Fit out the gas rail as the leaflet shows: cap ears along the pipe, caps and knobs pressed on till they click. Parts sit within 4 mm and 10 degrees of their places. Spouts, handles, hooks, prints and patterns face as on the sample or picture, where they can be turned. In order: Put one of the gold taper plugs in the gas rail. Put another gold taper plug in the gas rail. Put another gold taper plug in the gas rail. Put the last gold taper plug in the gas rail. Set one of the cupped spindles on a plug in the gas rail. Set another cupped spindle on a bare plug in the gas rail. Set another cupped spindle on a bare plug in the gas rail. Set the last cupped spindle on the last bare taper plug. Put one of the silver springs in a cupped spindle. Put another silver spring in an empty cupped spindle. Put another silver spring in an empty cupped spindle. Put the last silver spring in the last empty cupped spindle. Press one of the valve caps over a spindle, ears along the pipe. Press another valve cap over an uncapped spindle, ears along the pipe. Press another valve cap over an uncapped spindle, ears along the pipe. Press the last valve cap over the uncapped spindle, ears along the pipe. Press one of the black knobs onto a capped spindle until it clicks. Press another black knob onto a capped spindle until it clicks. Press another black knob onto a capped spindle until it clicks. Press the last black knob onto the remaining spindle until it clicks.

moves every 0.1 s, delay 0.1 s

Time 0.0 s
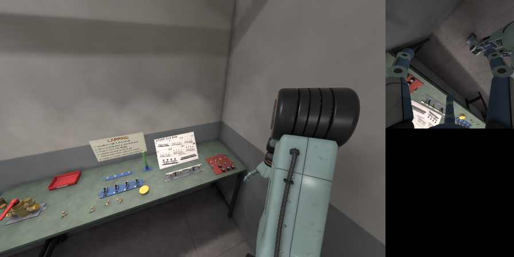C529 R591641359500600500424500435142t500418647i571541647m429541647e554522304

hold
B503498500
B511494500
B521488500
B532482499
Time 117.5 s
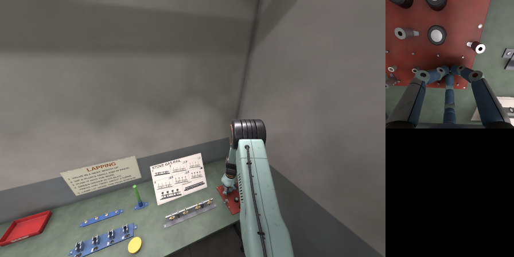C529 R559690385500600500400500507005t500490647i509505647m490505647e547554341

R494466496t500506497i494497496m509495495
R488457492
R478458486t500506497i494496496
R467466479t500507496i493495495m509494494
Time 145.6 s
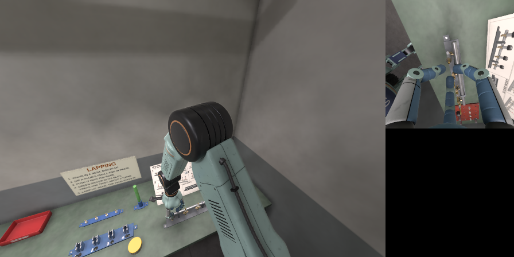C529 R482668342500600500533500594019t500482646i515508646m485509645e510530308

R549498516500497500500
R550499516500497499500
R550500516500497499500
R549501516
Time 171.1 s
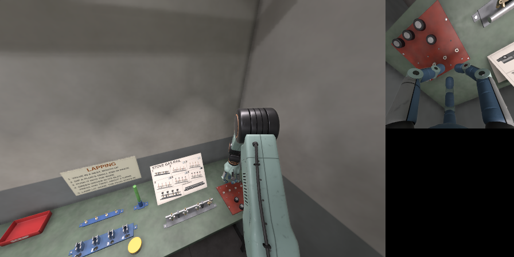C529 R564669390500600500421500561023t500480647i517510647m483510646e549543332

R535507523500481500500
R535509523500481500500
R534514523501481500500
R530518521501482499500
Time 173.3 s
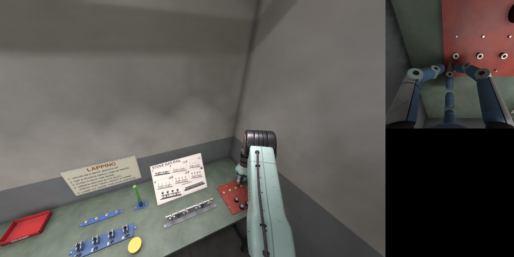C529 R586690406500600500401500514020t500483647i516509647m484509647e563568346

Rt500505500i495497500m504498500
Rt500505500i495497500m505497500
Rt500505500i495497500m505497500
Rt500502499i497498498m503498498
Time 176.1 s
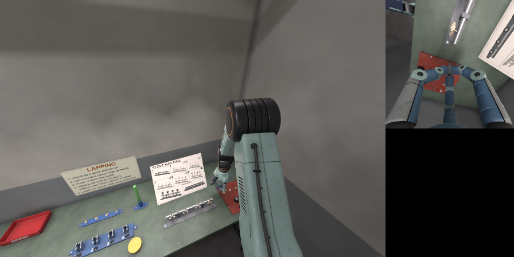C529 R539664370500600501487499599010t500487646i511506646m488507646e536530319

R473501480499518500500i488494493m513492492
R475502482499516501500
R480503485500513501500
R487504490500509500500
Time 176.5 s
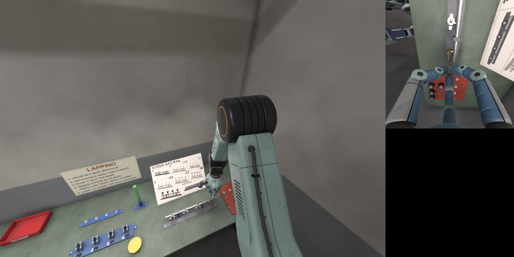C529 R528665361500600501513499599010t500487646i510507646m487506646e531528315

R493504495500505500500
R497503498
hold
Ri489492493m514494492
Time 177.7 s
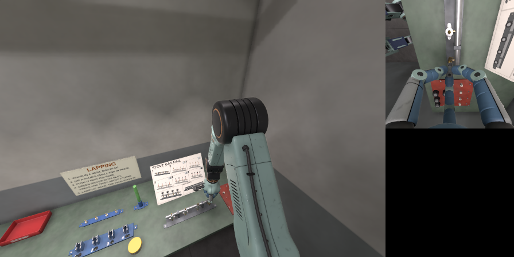C529 R527671360500600500517500599010t500487646i511506646m488506646e529532319

R500510500
R500508500
R500505500i489491493m514494492
hold
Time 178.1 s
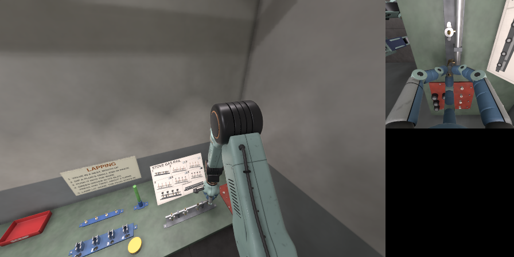C529 R527675360500600500516500599010t500487646i511506646m488506646e528534322

hold
hold
R499501500t500513493i485490490m517492490
Rt500520489i477485483m525487483
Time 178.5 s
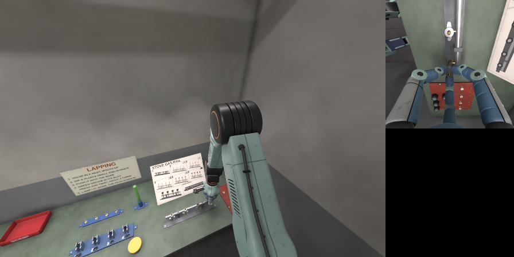C529 R527675360500600500517500599010t500487646i511506646m488506646e528534322

R500501500t500522487i474484480m527486480
R500501500
hold
Rm527485480
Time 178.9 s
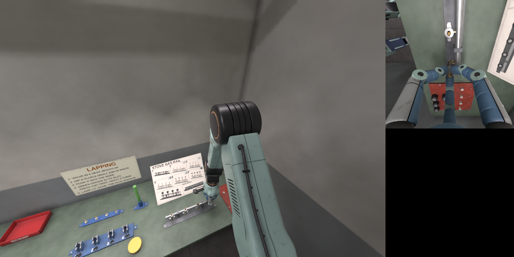C529 R527675360500600500517500599009t500488646i511505646m489506646e528534322

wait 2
R500501500500494500500
R500502500499489500500
R500502500499488500500
R500502500500487500500
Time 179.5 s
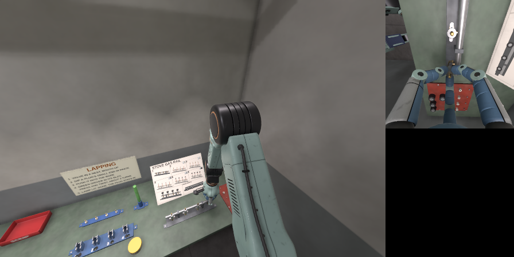C529 R527676360500600500506500600009t500488646i511505646m489506646e528535323

R500502500500487500500
R500502499500488500500
R500503500500493500500
R500504500
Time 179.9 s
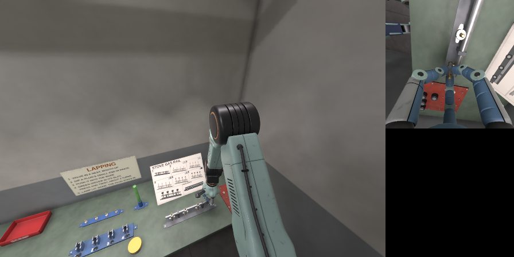C529 R527677360500600500488500599009t500488646i511505646m489506646e528535324

R500506500
R500509500
R500512500
R500514500i473485479
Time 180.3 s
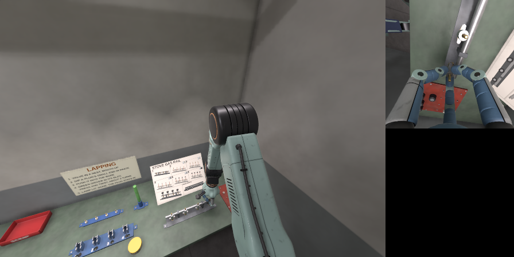C529 R527678361500600500488500599008t500488645i511505646m489506645e528536325

R500516500
R500517500
R500517499
R500516499
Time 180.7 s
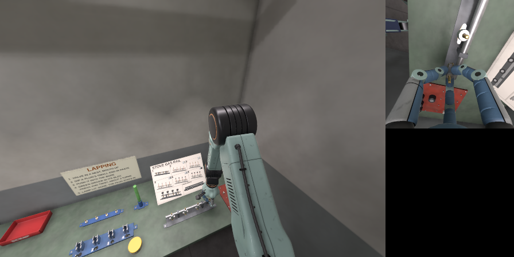C528 R527680361500600500487500599008t500488645i511505644m490506645e528537326

R500515499
R500514499
R500508499
R500502499
R500502499
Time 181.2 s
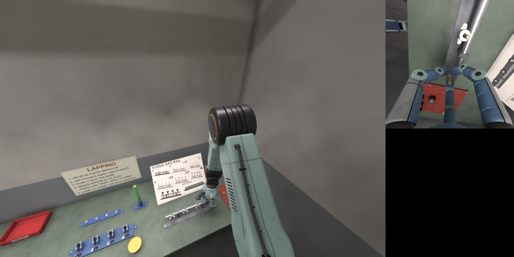C529 R527679360500600500488500599008t500488645i511505645m490507645e528537325

hold
hold
R500501499t500511494i485492492m514491492
R500497499t500501500i499500500m501500500
R500491499t500498500i502501500m499501500
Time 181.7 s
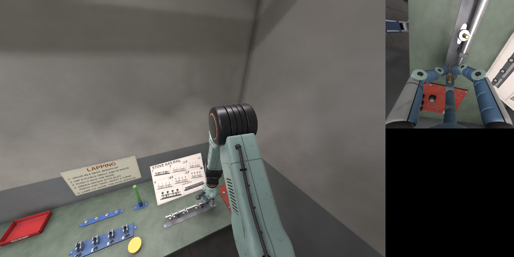C529 R527678360500600500488500599011t500487646i512506646m488508646e528536325

R500483500t500496499i503502499m497502499
R500476500t500489499i509505499m491504499
R502475500t500487500i510506500m489505500
R508484502500501500500t500490501i508505501m491504501
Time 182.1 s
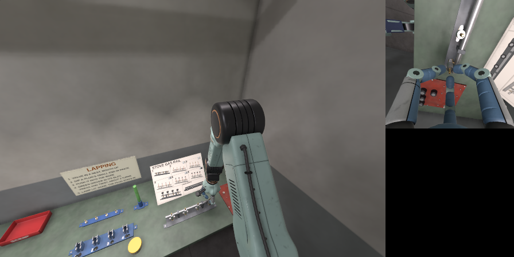C529 R527669360500600500488500599031t500475646i520511645m480512645e529531318

R517492504500502500500t500496501i504503501
R531497508500504500500m498501501
R543499511500505500500i501501501
R547501512500506500500
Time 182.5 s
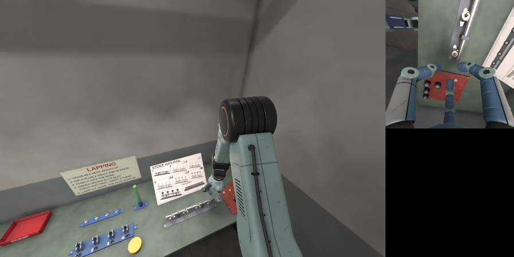C529 R542667364499600500494500600037t500473646i523513646m477513646e536530319

R547503512500506500500
R546506512500506499500
R545510511500506499500
R541518510500506499500
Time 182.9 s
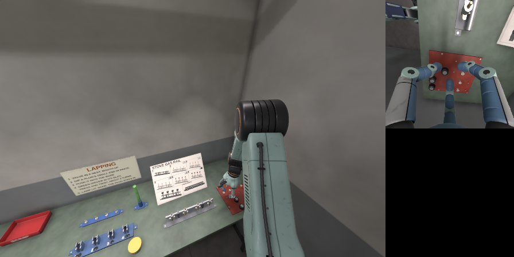C529 R562671370499600500503500600037t500473646i523513647m477513647e546534324

R536525509500506500500
R523528506500505500500
R512527503500503499500
R504520501501502499500
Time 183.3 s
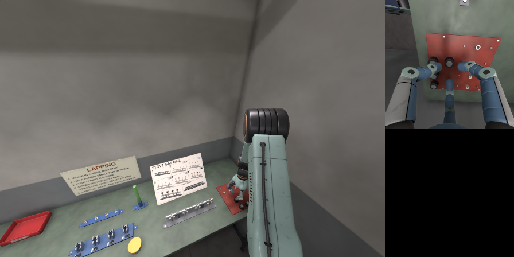C529 R571682372499600499509501600037t500474646i523513647m477513647e554543332

R501513500
R500506499
R500502500
hold
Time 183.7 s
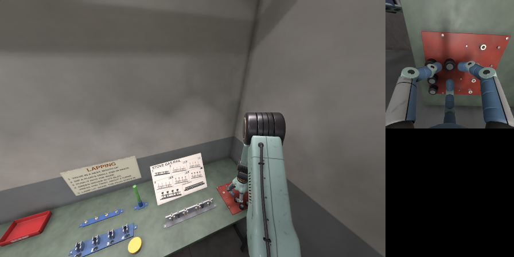C529 R571685372500600500510500599037t500474646i523513647m477513647e554545334

hold
R500507500
R500515499500501500500
R500517499
R500513500
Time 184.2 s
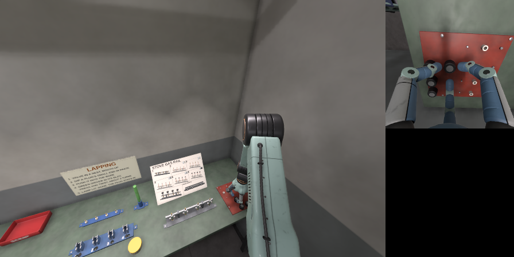C529 R571690372500600500511500599037t500474646i523513647m477513647e555549337

R500507500
hold
hold
Rt500504500i495498500m504498500
R499500500
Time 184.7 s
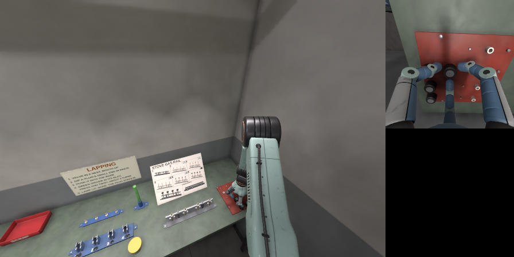C529 R571691372500600500511500599037t500474646i523513647m477513647e555550338

Rt500505500m504497500
Rt500504500i495497500m504497500
Rt500504500m504497500
Rt500504500i496497500m504498500
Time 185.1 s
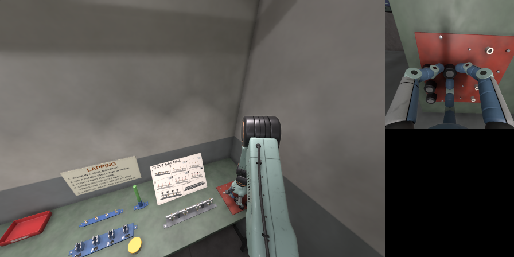C529 R571691372500600500511500599026t500479646i518510647m481511647e555550338

Rt500504498i495497497m505497497
Rt500511495i486492492m514492492
Rt500517491i478487486m522487486
Rt500519490i477487485m523487485
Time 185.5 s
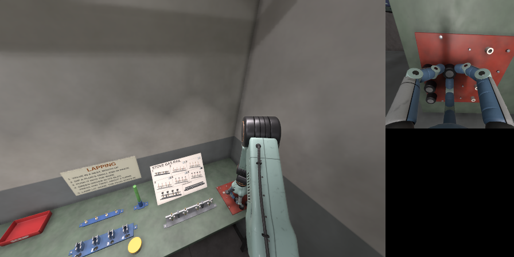C529 R571691372500600500511500599022t500481646i516509646m483509646e555550338

hold
Rt500518491i478487486m522487487
R500499501
R500491500
R499481500
R494469498
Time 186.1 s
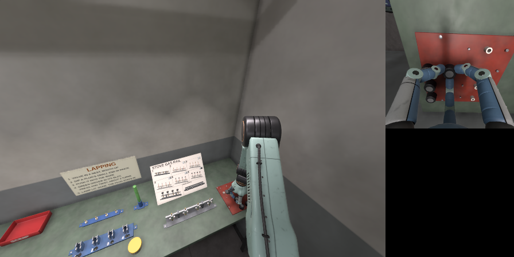C529 R571689372500600500511500599021t500481646i516510646m483509646e555547335

R486461495
R473463492
R463470488
R457479486
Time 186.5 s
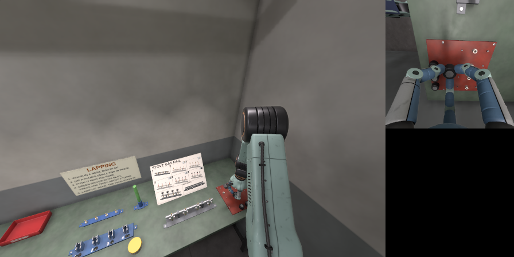C529 R562674369500600501511500599021t500481646i516510646m483509646e546535325

R453485485
R452490484
R451493484
R451495485
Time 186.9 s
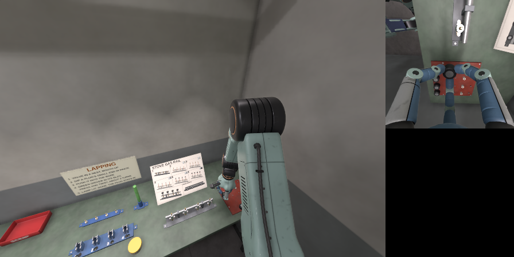C529 R542667362500600500511500599021t500481646i516510646m483509646e535529317

R452496485
R451497484
R451498484
R451499485
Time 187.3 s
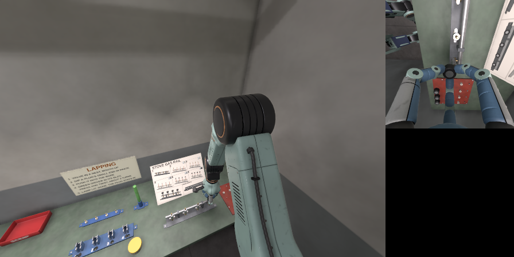C529 R518666354500600500511500599021t500481646i516510646m484509646e525527312

R450500484
R451500484
R451500484i479486487
R452501485
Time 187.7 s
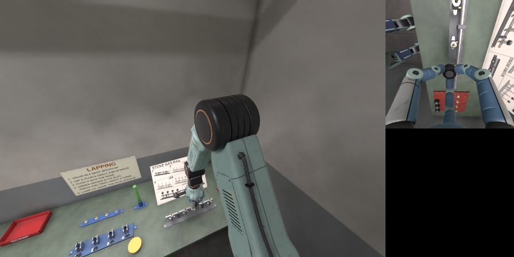C529 R496665346500600500511500599021t500481646i516509646m484509646e516527308

R454502486
R459502487
R467502489
R479504493
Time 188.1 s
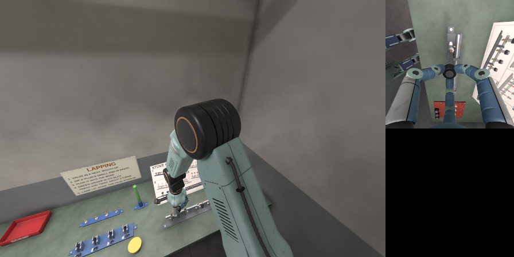C529 R480666341500600500511500599021t500481646i516509646m484509646e508529305

R489505497
R495503499
hold
hold
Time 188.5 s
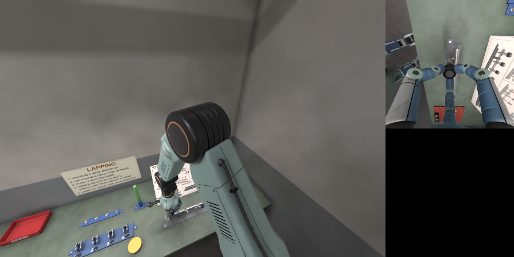C529 R475668340500600500511500599021t500481646i516509646m484509646e506531306

Rm521486487
hold
R500502500
R500505500
R500506500
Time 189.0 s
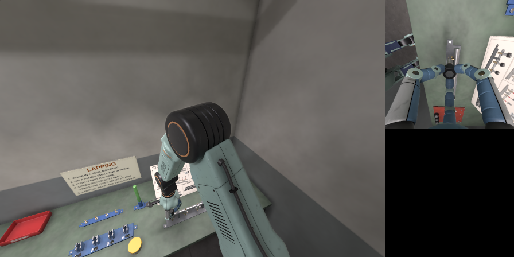C529 R475668340500600500511500599021t500481646i516509646m484509646e505531306

R500505500
R500504500
R500503500
hold
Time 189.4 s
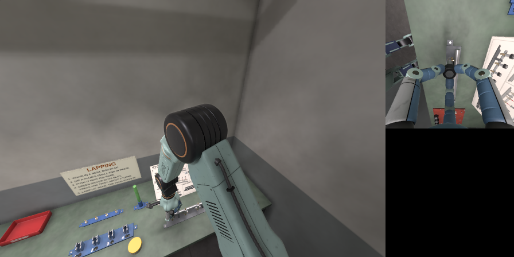C529 R475670340500600500511500599021t500481646i516509646m484509646e504532307

R500501500
hold
hold
R500502500500499499500t500520489i477485484m522485485
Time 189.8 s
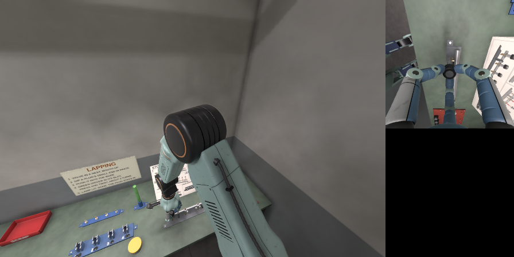C529 R475671340500600500511500599021t500481646i516509646m484509646e504532307

R500505500t500521488i476484483m524484484
R500508500
R500509500
R500511500
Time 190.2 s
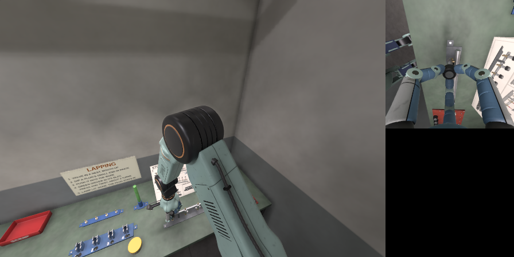C529 R475673340500600500510500599020t500481645i515509645m484509645e503534309

R500513500
R501515500t500520490i475486484m525486484
R501516500
R501517499
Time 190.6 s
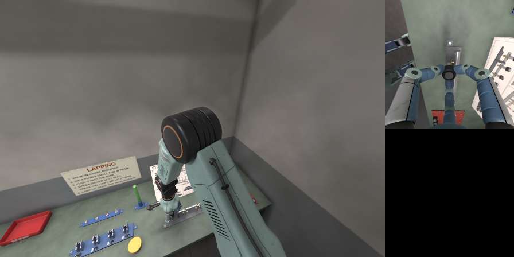C529 R475674340500600500510500599020t500481645i515509644m484509644e502534310

R501517499
R501517500
R501516500
R501511500
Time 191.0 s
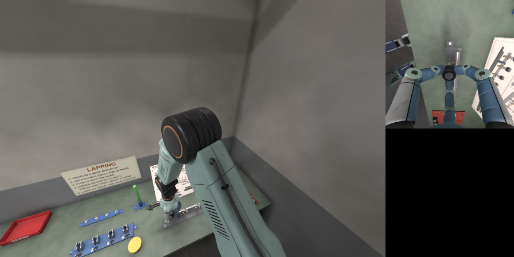C528 R475674340500600500510500599020t500481644i514509644m484509643e502534310

R501505500
R501504500
hold
hold
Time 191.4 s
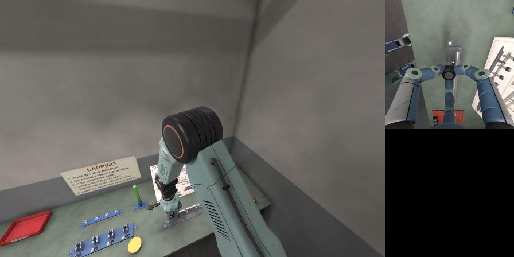C529 R475673340500600500510500599020t500481645i514509644m483508644e503534309

R501502500t500516493i482489490m520490490
R501498500t500505498i493496497m507496497
R500490500t500499500i501500500m499500500
R503483500t500497500i502501500m498501500
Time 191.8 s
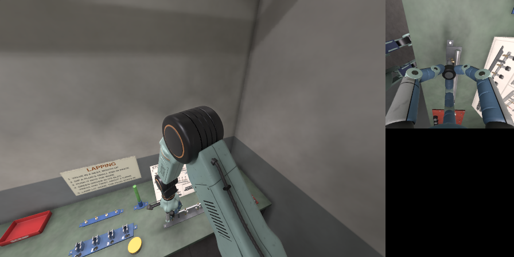C529 R475671340500600500510500599024t500479646i515510645m482509645e504533308

R520484503500497500500t500497499i502501499m498501499
R538489507500494500500t500498500i503502500
R547495510500493500500t500497501i505502501m497503501
R550497511500492500500t500497501i505502501
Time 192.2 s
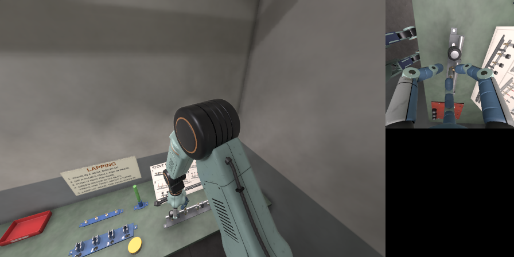C529 R491666343500600500502500600030t500476646i519512645m479511645e512528306

R551499510500492500500i504502502m497503502
R551500510500492499500i503501501
R551501510500492499500i502501501
R551501510500492499500t500499500
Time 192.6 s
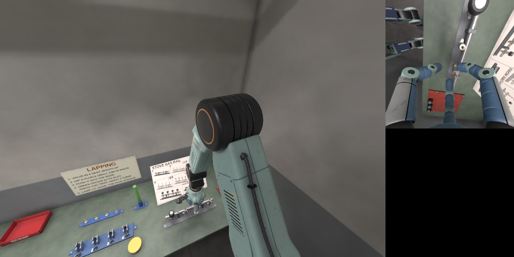C529 R514666348499600500489500599036t500474646i522513646m477513647e522526309

R550501510500492499500
R551501510500492499500
R551502510500492499500
R551504511500492499500
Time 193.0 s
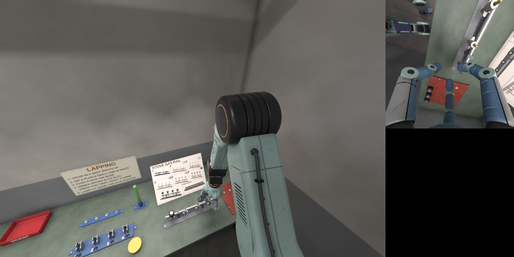C529 R536666353499600500478500597037t500473646i523513647m477513647e532526312

R551505511500491499500
R551506511500491499500
R550508510500492499500
R549511510500492499500
